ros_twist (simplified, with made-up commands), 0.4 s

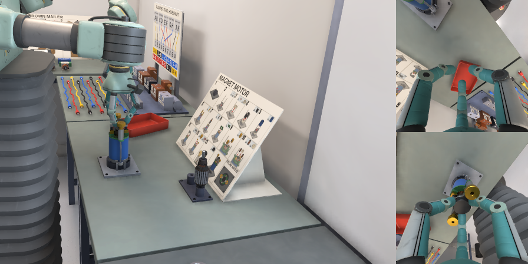R 396 -23 958, 0 0 -100, -99 -13 0, 30, tips 0 -23 146, 20 11 146, -21 12 146. L 403 181 1001, 0 0 -100, -99 14 0, 30, tips 0 23 146, 20 -12 146, -20 -11 146. Base. Camera 391 -1198 1378, 19 91 -36, 98 -18 8

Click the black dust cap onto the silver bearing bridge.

right_twist: {linear: {x: 0.001, y: 0.001, z: -0.014}, angular: {x: 0.00, y: 0.00, z: 0.00}}
right_gripper: {position: 0.015}
right_thumb: {thumb_x: 0.000, thumb_y: 0.018, thumb_z: -0.012}
right_index: {index_x: -0.020, index_y: -0.013, index_z: -0.020}
right_middle: {middle_x: 0.023, middle_y: -0.013, middle_z: -0.017}
left_twist: {linear: {x: 0.000, y: 0.000, z: 0.000}, angular: {x: 0.00, y: 0.00, z: 0.00}}
left_gripper: {position: 0.030}
left_thumb: {thumb_x: 0.000, thumb_y: 0.000, thumb_z: 0.000}
left_index: {index_x: 0.000, index_y: 0.000, index_z: 0.000}
left_middle: {middle_x: 0.000, middle_y: 0.000, middle_z: 0.000}
cmd_vel: {linear: {x: 0.000, y: 0.000}, angular: {z: 0.000}}
